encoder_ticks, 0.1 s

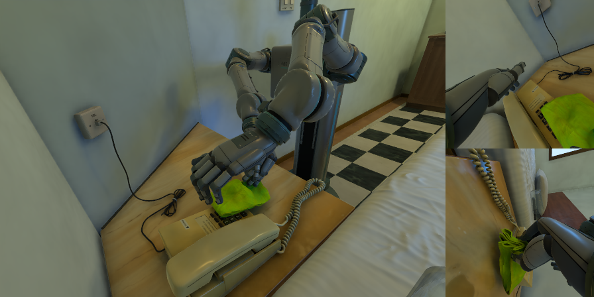R joints 102 -17 62 54 -85 -20 -12, 615 304 66, 65 11 -75, -3 99 11, 6, tips 15 35 122, 21 57 122, 3 54 125, -12 48 120, -28 93 102. L joints 123 2 -39 62 -107 56 86, 736 365 140, 23 -8 -97, -95 21 -24, 0, tips 65 -96 80, 23 -88 110, 5 -92 116, -14 -87 111, -33 -77 96. Torso joints 518. Camera 882 629 404, -44 -75 -49, -83 55 -9
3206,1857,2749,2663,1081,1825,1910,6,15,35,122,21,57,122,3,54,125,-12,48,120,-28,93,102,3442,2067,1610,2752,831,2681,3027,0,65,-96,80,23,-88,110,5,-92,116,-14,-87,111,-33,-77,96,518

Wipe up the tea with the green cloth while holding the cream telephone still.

3289,1907,2751,2760,1071,1804,2007,1,22,76,96,19,34,112,6,34,115,-12,47,120,-28,97,100,3442,2066,1610,2753,831,2680,3027,0,64,-96,79,23,-88,110,5,-92,116,-14,-87,110,-33,-77,96,518
